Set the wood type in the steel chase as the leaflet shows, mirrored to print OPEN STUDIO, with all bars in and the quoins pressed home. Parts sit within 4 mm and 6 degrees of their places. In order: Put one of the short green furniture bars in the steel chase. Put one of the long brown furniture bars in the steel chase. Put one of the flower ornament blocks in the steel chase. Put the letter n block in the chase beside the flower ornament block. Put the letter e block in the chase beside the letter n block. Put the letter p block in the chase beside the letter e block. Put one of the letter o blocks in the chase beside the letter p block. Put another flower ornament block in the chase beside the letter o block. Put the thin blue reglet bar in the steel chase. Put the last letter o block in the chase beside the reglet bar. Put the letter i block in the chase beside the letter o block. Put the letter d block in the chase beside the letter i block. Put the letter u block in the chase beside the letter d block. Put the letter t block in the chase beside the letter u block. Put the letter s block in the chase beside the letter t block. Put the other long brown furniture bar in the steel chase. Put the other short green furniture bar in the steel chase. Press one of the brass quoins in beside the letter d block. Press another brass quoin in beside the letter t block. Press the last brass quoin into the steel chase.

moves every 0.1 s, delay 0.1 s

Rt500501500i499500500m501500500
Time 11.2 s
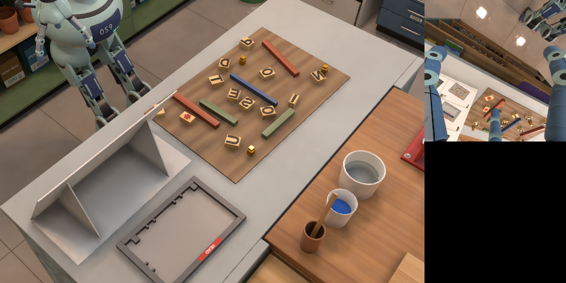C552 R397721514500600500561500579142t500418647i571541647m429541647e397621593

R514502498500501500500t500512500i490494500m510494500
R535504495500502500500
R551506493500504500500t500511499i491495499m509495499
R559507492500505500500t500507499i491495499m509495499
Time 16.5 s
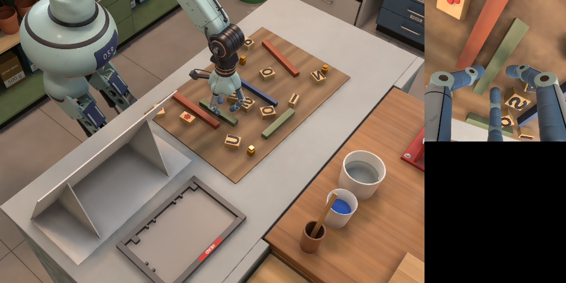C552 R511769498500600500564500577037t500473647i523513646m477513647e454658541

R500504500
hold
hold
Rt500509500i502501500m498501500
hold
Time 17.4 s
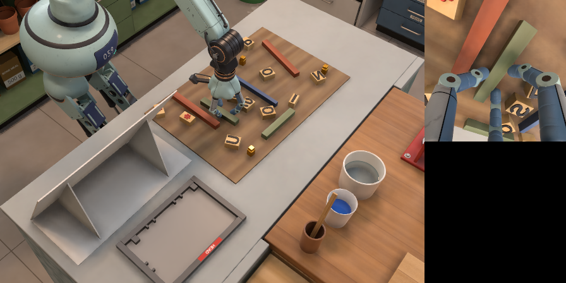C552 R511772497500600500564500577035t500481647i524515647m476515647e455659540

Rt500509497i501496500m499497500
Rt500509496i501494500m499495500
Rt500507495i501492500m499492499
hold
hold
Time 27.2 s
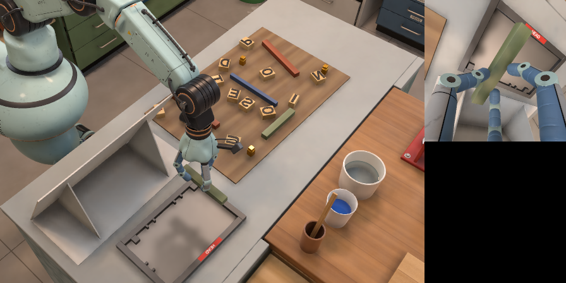C552 R495749417501598481436486425035t500483646i526514648m474514647e434660485

R503537498498499500500
R502520499
R501506499499500499500
hold
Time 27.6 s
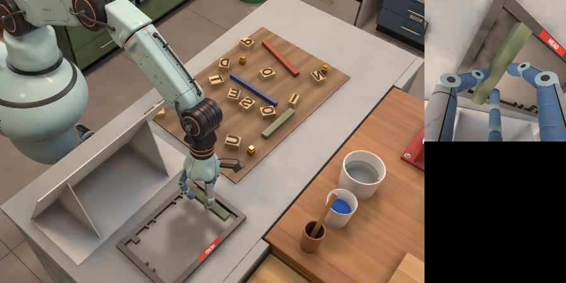C552 R497765416502598478437484424035t500483646i526514648m474514647e438668483

R499500500
hold
R500501500
R502506498499500501500
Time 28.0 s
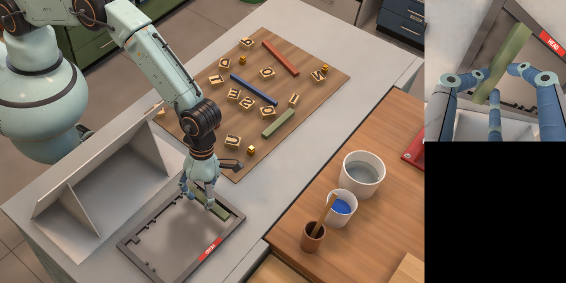C552 R497765416502597478436484424035t500483646i526514648m474514647e438667483

R503512497499501501500
R502515498
R501513499499500500500
R501508499
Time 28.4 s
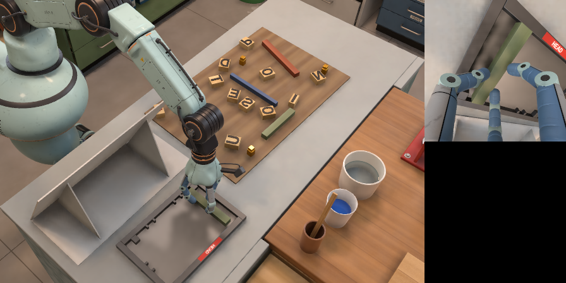C552 R498770415501597477436483425035t500483646i526514648m474514647e439671482

R502504498
R502501498
R502501499
R501501499
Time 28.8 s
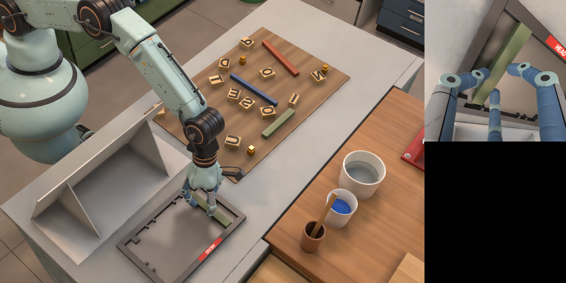C552 R498772415501597476436482425035t500483646i526514648m474514647e440673482

hold
hold
Rt500485499i498501498m503500499
Rt500487498i497501497m504500499
Rt500488497m506501499
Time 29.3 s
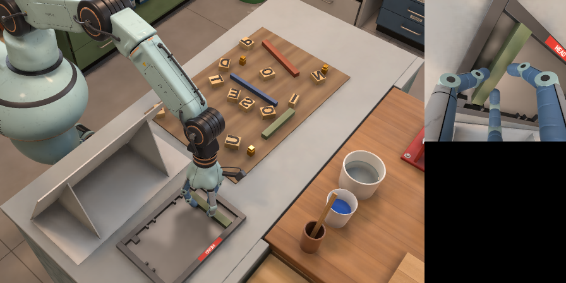C552 R498772414501597476436482425036t500481646i525513647m474514647e440673482

Rt500495501i500501500m502501500
Rt500500502i502500501m499500500
Rt500503504
Rt500506504m498500501
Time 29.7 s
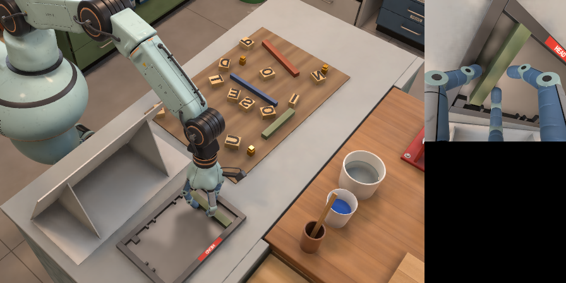C552 R498772414501597476436482425040t500470645i524515646m478515646e440673482

Rt500505502i500500501
Rt500501500
Rt500498499m499500500
Rt500497499
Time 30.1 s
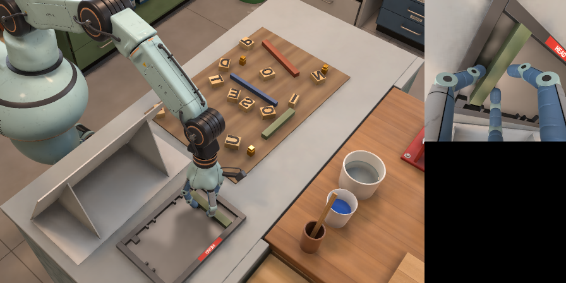C552 R498772414501597476436482425038t500475648i525514647m476515647e440673482

Rt500498499
R500500500503501499500
R499500497516504496500
R499500493530506493500
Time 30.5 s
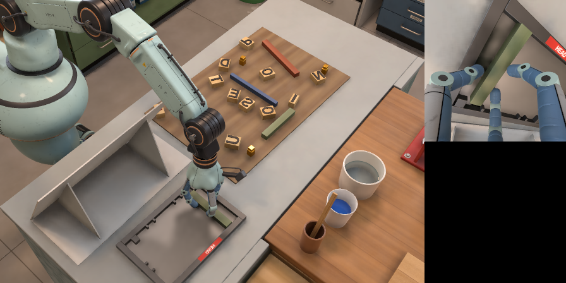C552 R499772415502597478436484425041t500472647i524514647m475515647e440674481

R502499496528505492500
R507499506514502495500
R510499512
R509499510
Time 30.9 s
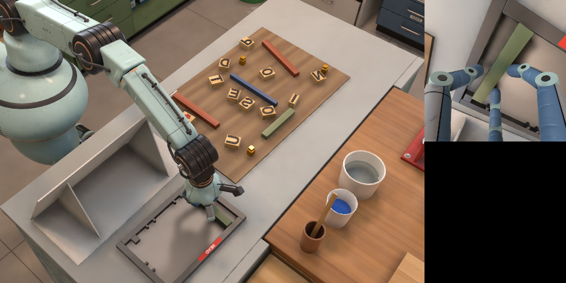C552 R500772415509599510431514429041t500472647i524514647m475515647e436688470

R506500505
R502501502
R499500500m500499500
R497500498m501498500
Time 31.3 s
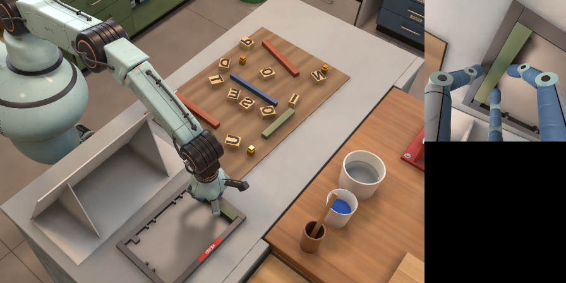C552 R502772418510599511431514429041t500472647i524514647m475515647e437688471

R497496496
R498490497
R500489499m500501500
R500494500
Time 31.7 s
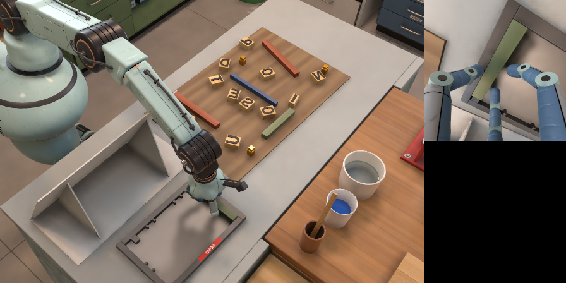C552 R501770417510599511431515429040t500472647i524514647m476513647e436687471

hold
hold
hold
R502481507500495501500
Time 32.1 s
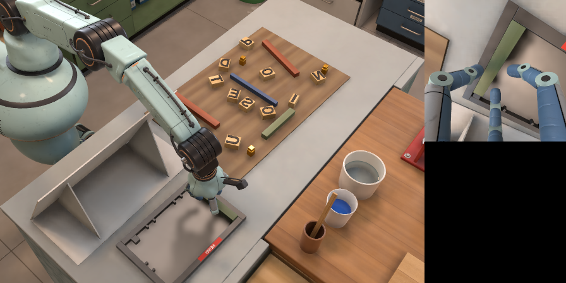C552 R501768417510599511431514429040t500472647i524514647m476515647e436686471

R505465517498489501500
R509471531496477502500
R510484543494466504500
R507495545494461504500
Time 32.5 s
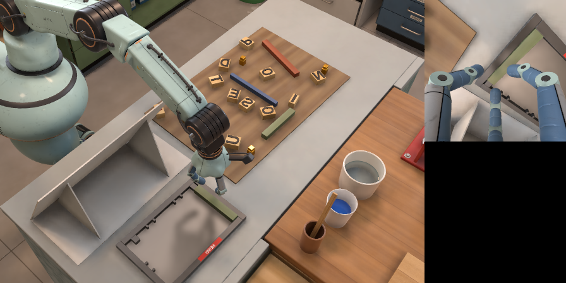C552 R504758427505600508451510413040t500472647i524514647m476515647e438677477

R502498542494459502500
R497500538496460501500
R494499536497460500500
R494499534499459500500
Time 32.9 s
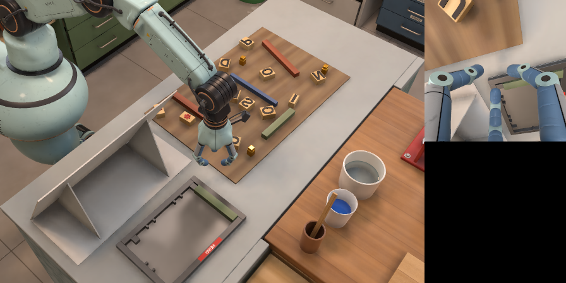C552 R504757444500600501510501401040t500472647i524514647m476515647e440663491

R493499532500461501500
R493500531500460501500
R492500531501459500500
R491499532501459501500
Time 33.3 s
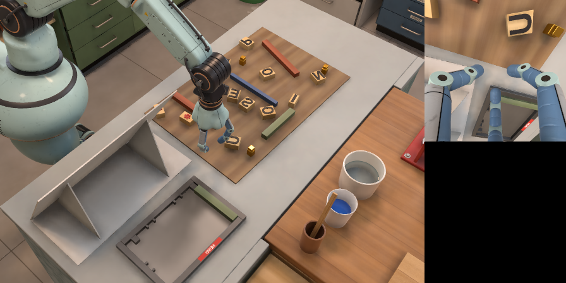C552 R500757458500600500565500424040t500472647i524514647m476515647e438653500

R491499531500460501500
R491500531500460500500
R490500532501460501500
R490499532501460501500
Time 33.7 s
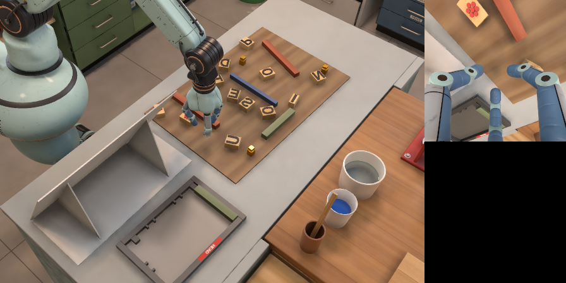C552 R496757472500600499597500476040t500472647i524514647m476515647e435646508

R489499534501460501500
R488500535500461501500
R487500538500461501500
R486501543501461501500
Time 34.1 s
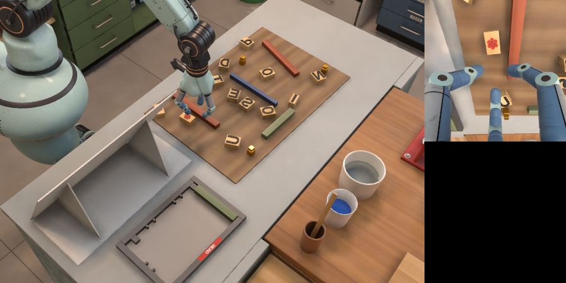C552 R491757487500600499593501536040t500472647i524514647m476515647e431640517

R486503545501464500500
R488509537501476500500
R491513526501488500500
R495509513
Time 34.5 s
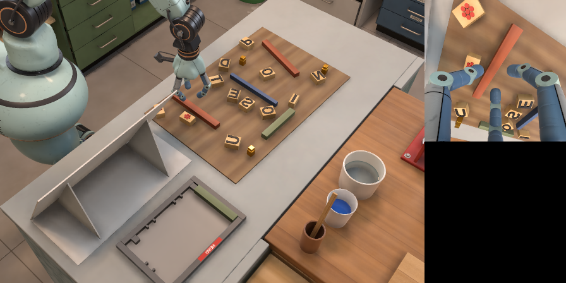C552 R485759505500600499569500572040t500472647i524514647m476515647e428636526

R499503504
R500500500500500500500
R500500500
R500502500
R503513499
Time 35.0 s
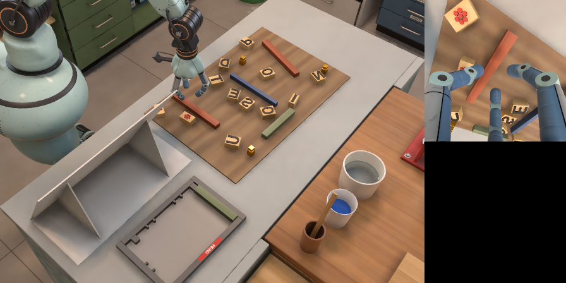C552 R484761507500600500568500574040t500472647i524514647m476515647e428636528

R506524497
R505526497
R502522499
R500512500
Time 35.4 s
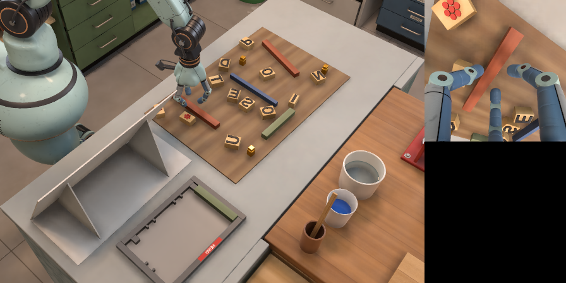C552 R486769506500600500568500574040t500472647i524514647m476515647e434641526

hold
hold
hold
Rt500511500
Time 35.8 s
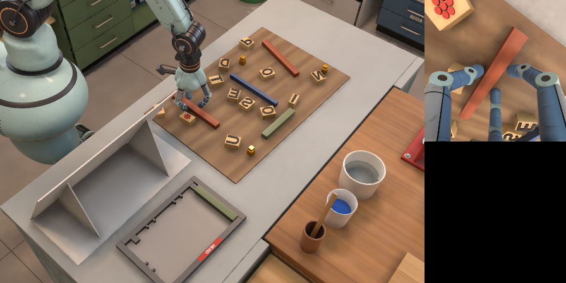C552 R486772506500600500568500574040t500472647i524514647m476515647e435642526

hold
hold
Rt500505499
Rt500507498i501498499m499498499
Rt500508497i501497499m499497499
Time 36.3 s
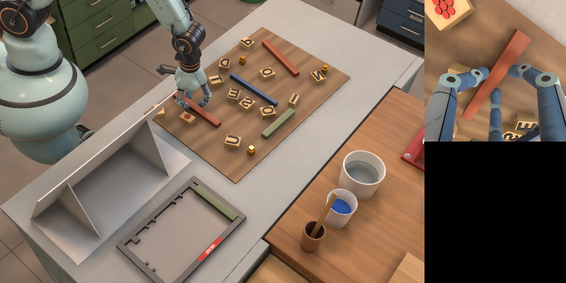C552 R486772506500600500568500574035t500481647i524515647m476515647e435642526

Rt500509497i501496499m499496499
Rt500508496i501494499m499495499
Rt500508496i501493499m499493500
Ri500492499m499492500
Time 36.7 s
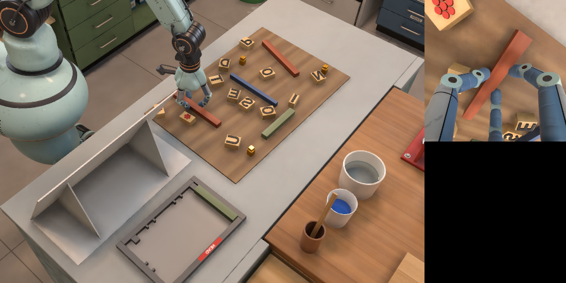C552 R486772506500600500568500574034t500483647i525516646m475516646e435642526

hold
hold
R503482493500501500500
R506467483500504500500
